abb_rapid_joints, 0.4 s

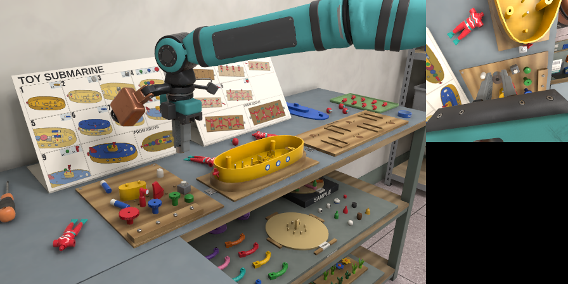R joints -5 14 89 0 77 -68, 792 58 98, 0 0 -100, -95 31 0, 21. Base. Camera 255 755 460, 50 -78 -38, -84 -54 -1
MoveAbsJ [-4.5,13.6,89.0,0.0,77.0,-67.7], vmax, fine, tool0;
g_MoveTo 20.5;
Set_base [0.0,0.0,0.0];

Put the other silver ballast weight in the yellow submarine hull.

MoveAbsJ [-2.0,5.5,100.1,-0.1,74.4,-70.1], vmax, fine, tool0;
g_MoveTo 0.3;
Set_base [-0.1,0.1,0.0];
